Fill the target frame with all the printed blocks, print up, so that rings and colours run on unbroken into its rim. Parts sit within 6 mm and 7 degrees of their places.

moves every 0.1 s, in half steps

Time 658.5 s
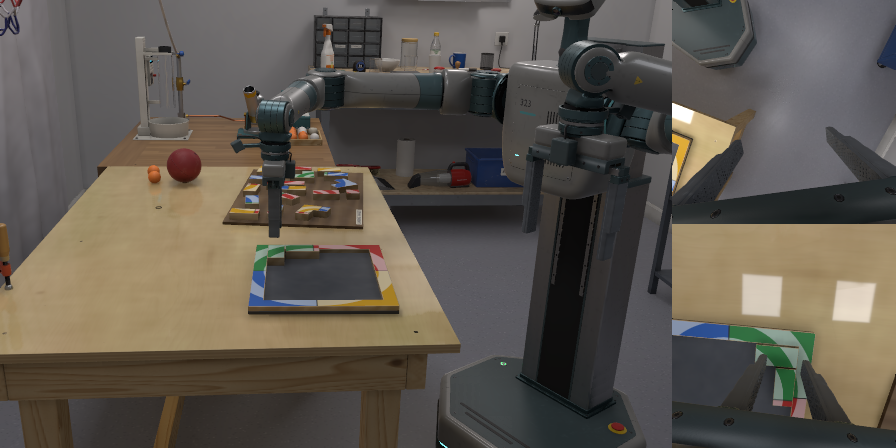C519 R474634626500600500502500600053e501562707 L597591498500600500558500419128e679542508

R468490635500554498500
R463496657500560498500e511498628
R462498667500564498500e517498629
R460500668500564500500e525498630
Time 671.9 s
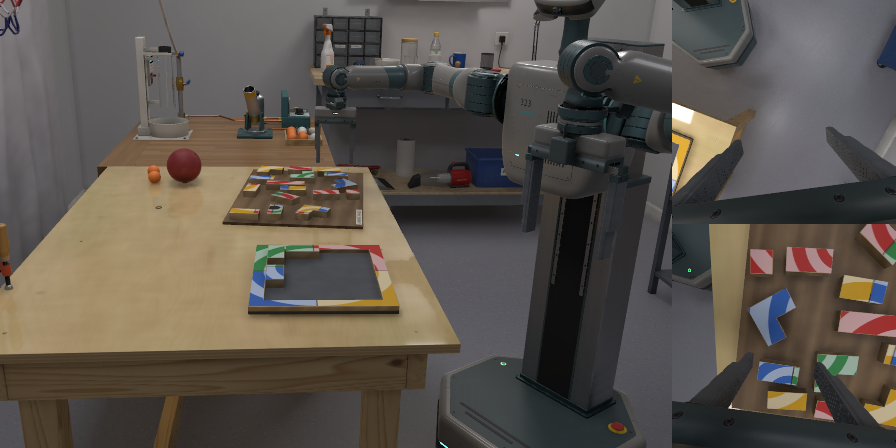C519 R509633791500600499400500503094e589567817 L596591498500600500558500419128e679542508

R511524558e520510502
R508522533e510508501
R504516519e504504500
hold
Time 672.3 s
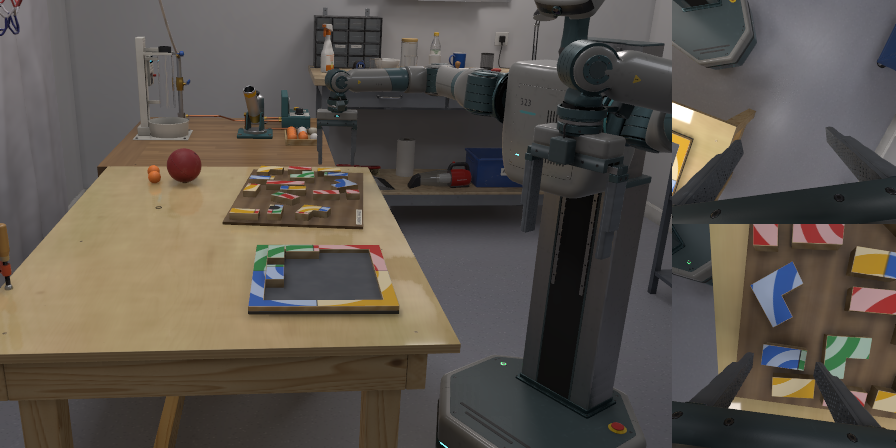C519 R510637798500600500400500504094e593569817 L596591499500600500558500419128e679542508

R502502502
hold
hold
hold
hold
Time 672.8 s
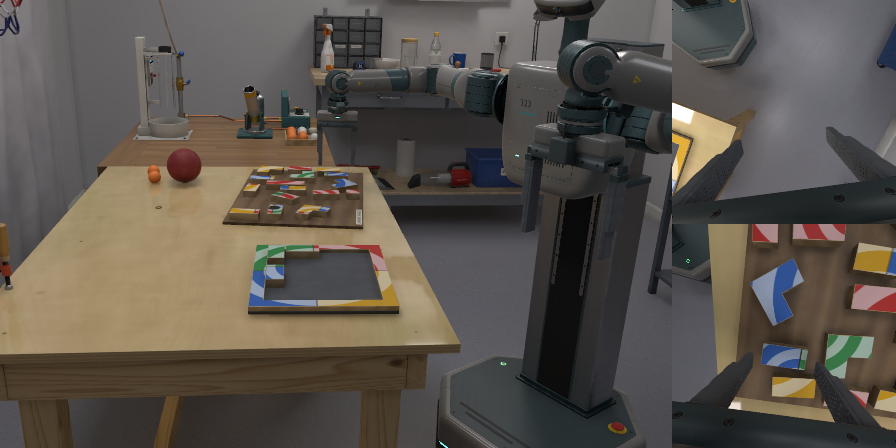C519 R510638799500600500400500504094e593569817 L596591498500600500558500419128e679542508

hold
R502496498
hold
hold
R502498498
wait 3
R502508500
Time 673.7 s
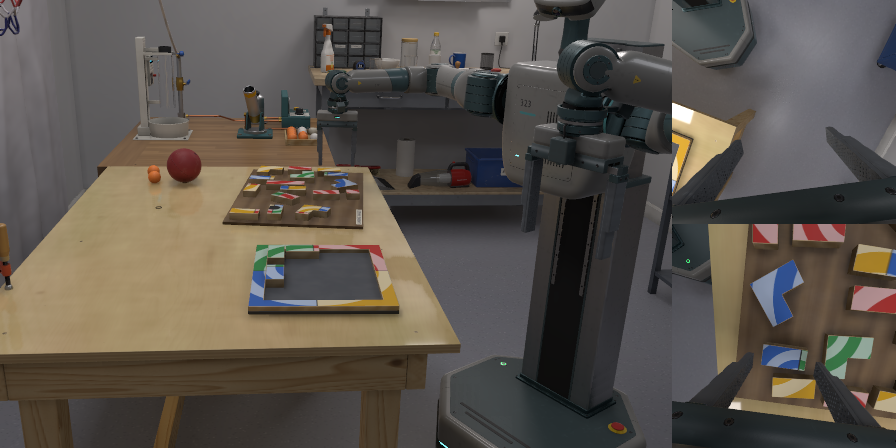C519 R510638798500600500400500504094e593569817 L596591498500600500558500419128e679542508

R502520500
R502536500
R502544500
R502540500
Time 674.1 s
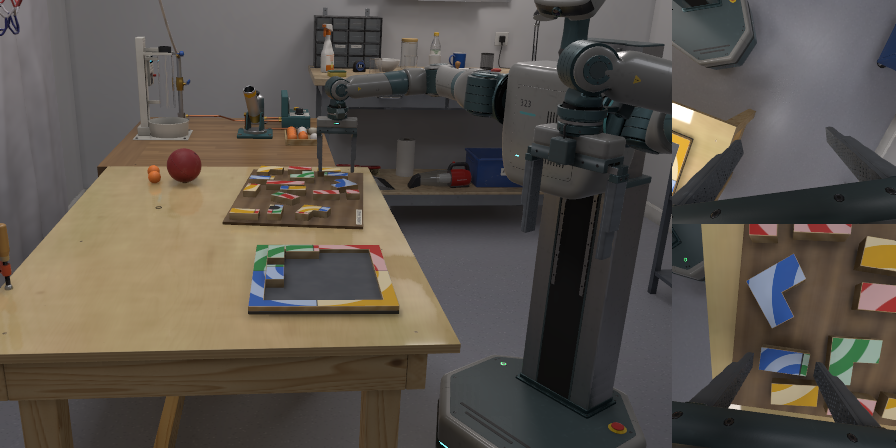C519 R510644798500600500400500504094e592569817 L596591498500600500558500419128e679542508

R502530500
hold
hold
hold
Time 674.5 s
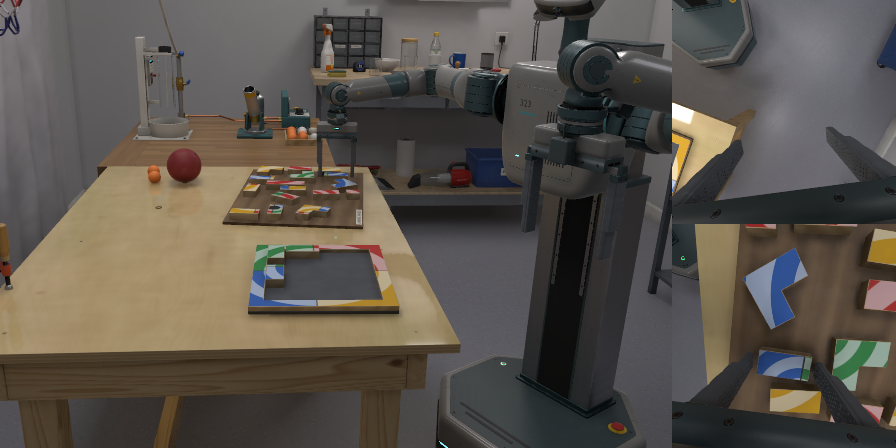C519 R510647798500600500400500504094e592569817 L596591498500600500558500419128e679542508

R502498498500500500473
hold
hold
R502498500
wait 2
R502486500e502504500
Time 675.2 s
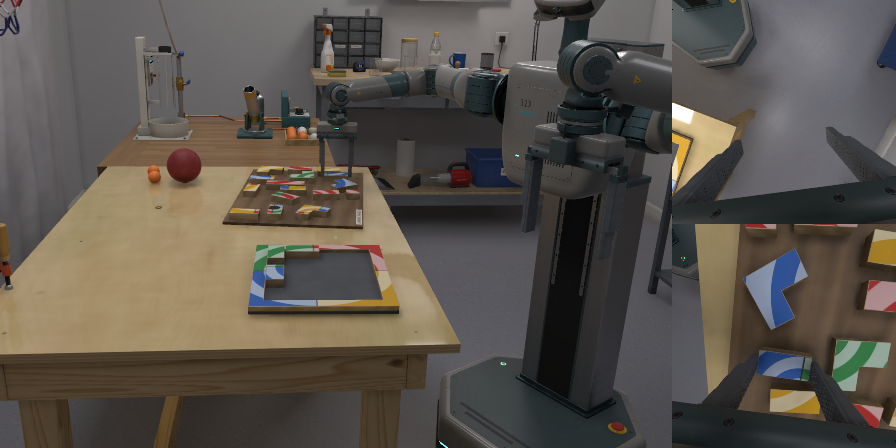C519 R510647798500600500400500504078e592569817 L596591498500600500558500419128e679542508

R502470500e502502500
R502442498e500498500
R501424494500502500500
R500434480500506500500
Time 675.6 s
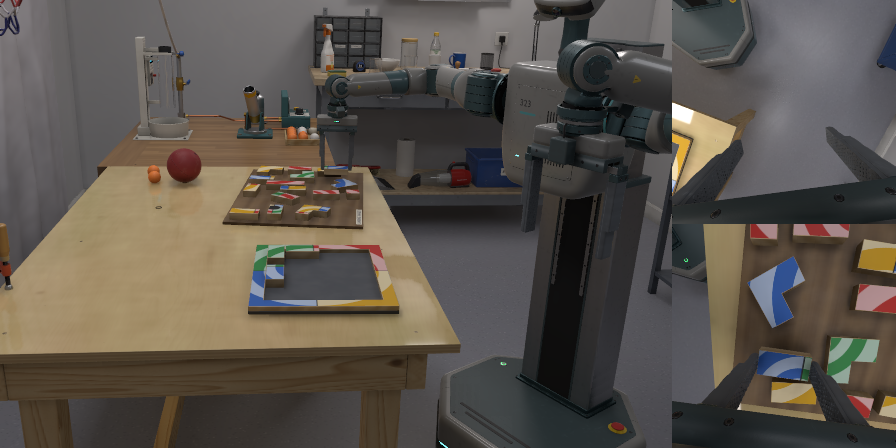C519 R510639798500600500400500504078e593569817 L596591499500600500558500419128e679542508

R497456457500510500500
R493480421500516500500
R489492388500522500500e447500490
R484496359500528500500e429500486
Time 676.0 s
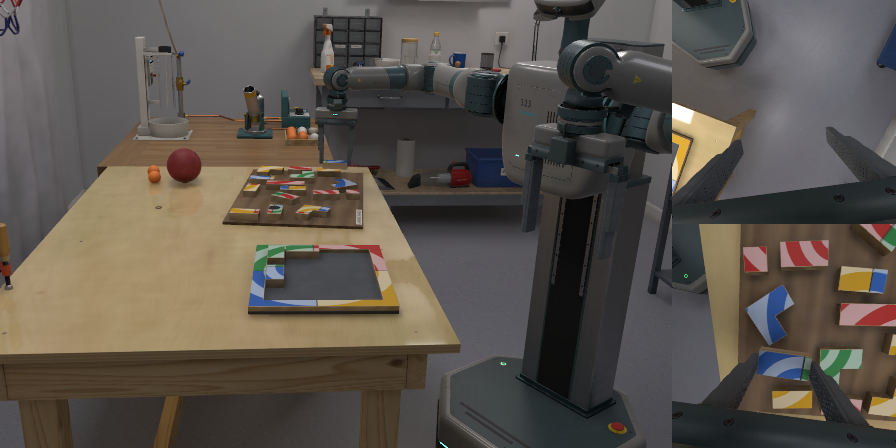C519 R509634787500600501401500513078e588567816 L596591499500600500558500419128e679542508

R484498345498532500500e412504477
R483498337498532500500
R483498335498532500500
R484498333498532500500
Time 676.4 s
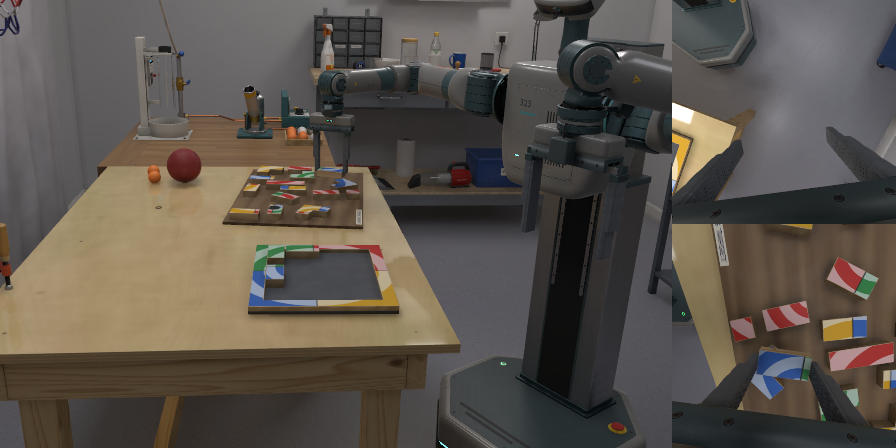C519 R506634764500600501404500529078e572567812 L596591498500600500558500419128e679542508

R484496333498532500500
R484496333498532500500
R483498335498532502500
R483498335500532502500
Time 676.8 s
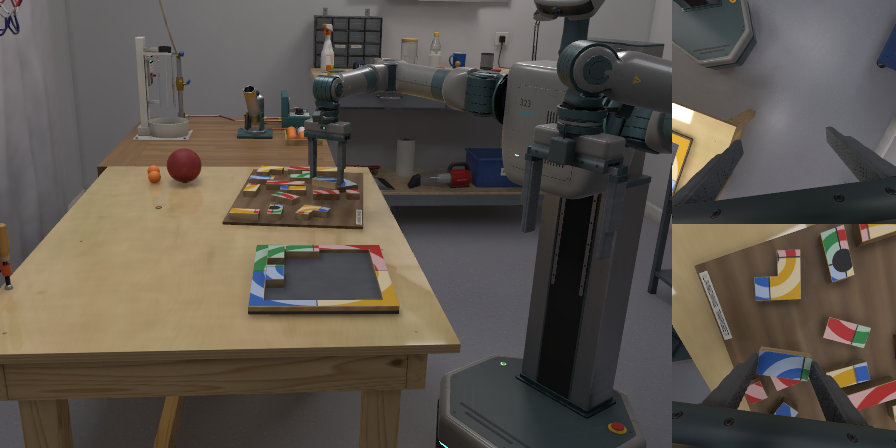C519 R502634732501600500412500548078e550565801 L596591498500600500558500419128e679542508

R483498335500532502500
R484498333498532500500
R484498333498534500500e380490375 Le496502500
R484496333498534502500e387486364
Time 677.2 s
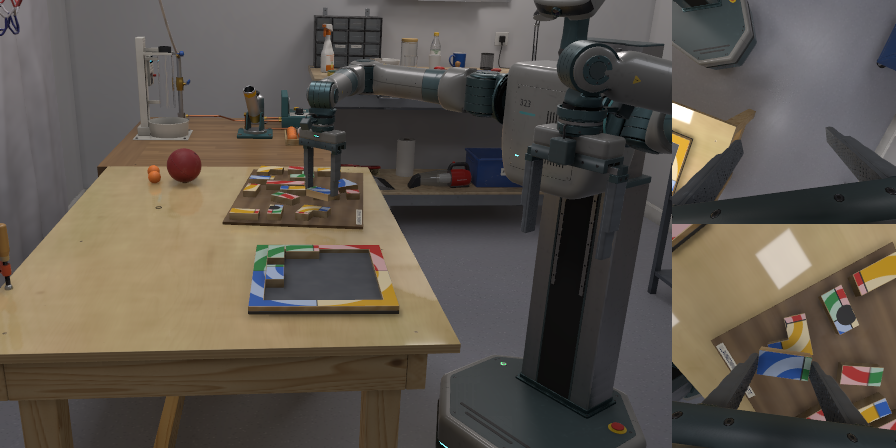C519 R499634703501600500423501564078e528564783 L596591498500600500558500419128e679542508

R483496335500532502500
R483496335500532502500
R483498335498532500500
R483498335498532502500
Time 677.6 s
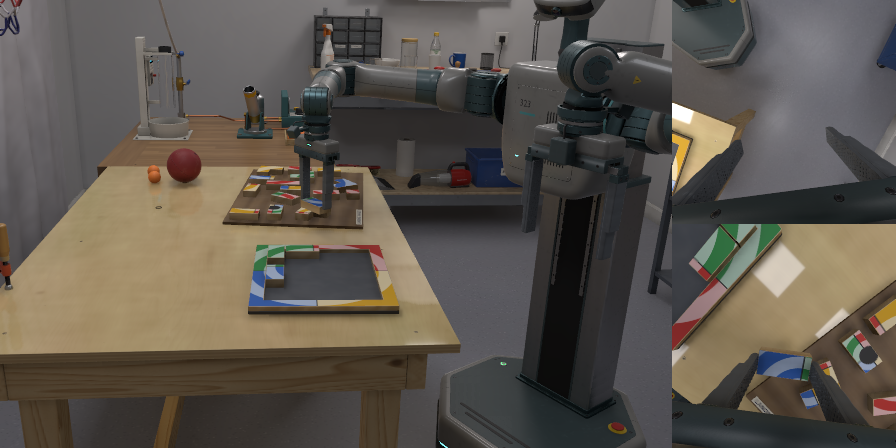C519 R496634675501600501437500578078e512562758 L596591498500600500558500419128e679542508

R483498335498532502500e441496338
R483498335498532502500e453494339
R483496335498532502500
R481496335498532502500
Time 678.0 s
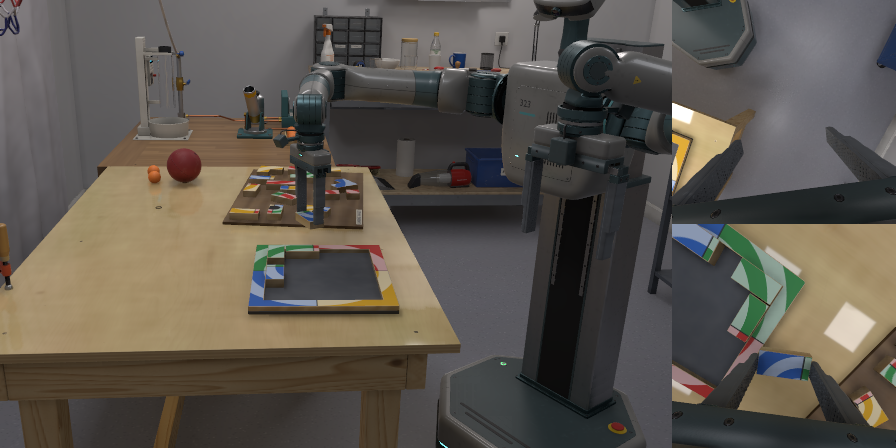C519 R493634650501600501451500587078e503561731 L596591498500600500558500419128e679543508

R481496335500532502500
R481498337500532502500
R483498341498532504500
R483498351498532504500
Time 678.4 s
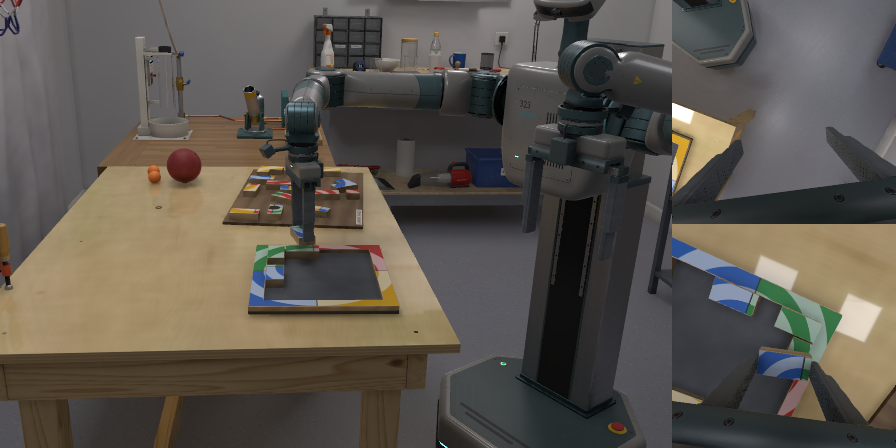C519 R490634619502600501471499596078e501561702 L596591498500600500558500419128e679543508

R486498367498530504500
R487504390498528502500
R488512412498526502500
R489524438498520502500
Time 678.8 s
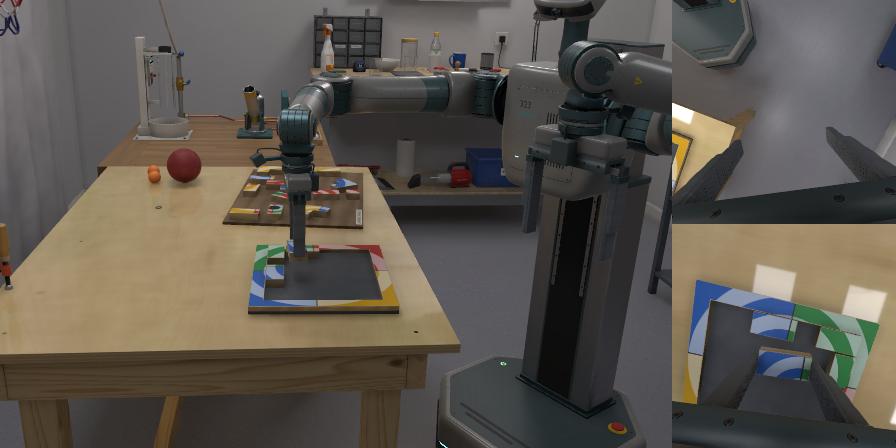C519 R488635599501600501486500599078e505563681 L597591498500600500558500419128e679543508

R493530461498514502500
R494528481
R499520492500504502500
R500510500
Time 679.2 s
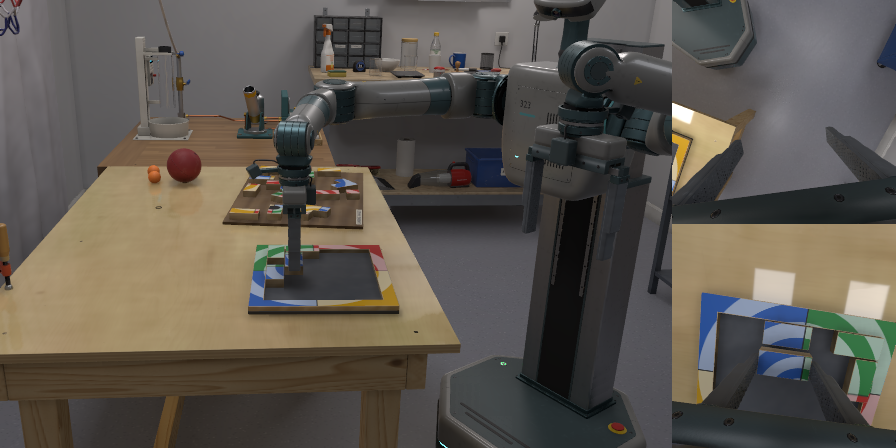C519 R487640592501600500494500600078e507566675 L597591498500600500558500419128e679543508

hold
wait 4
R500498504
R499498506
hold
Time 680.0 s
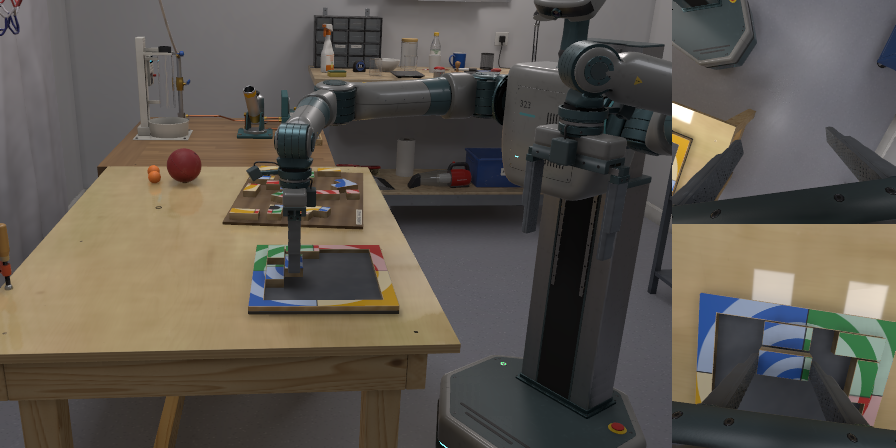C519 R487641592500600500494500600078e507566675 L597591498500600500558500419128e679543508

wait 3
R502498502
R502500500
R502502500
R502506500
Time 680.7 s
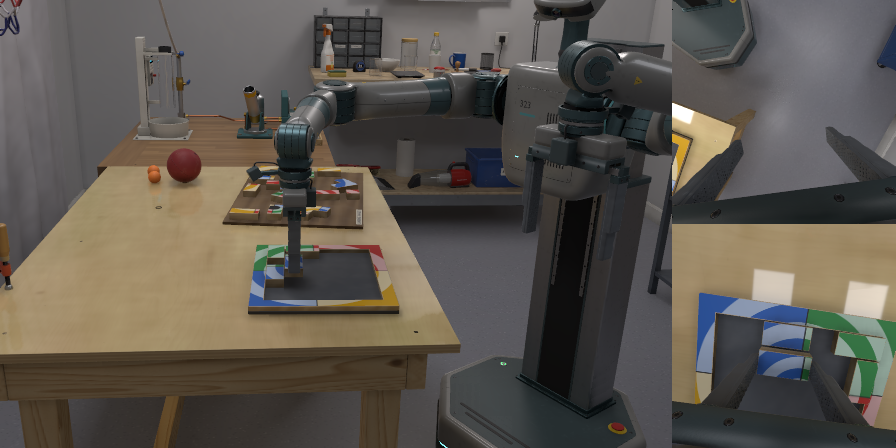C519 R487641592500600500494500600078e507566675 L597591498500600500558500419128e679543508

R502510500
R502512502
R500512502
R500512502
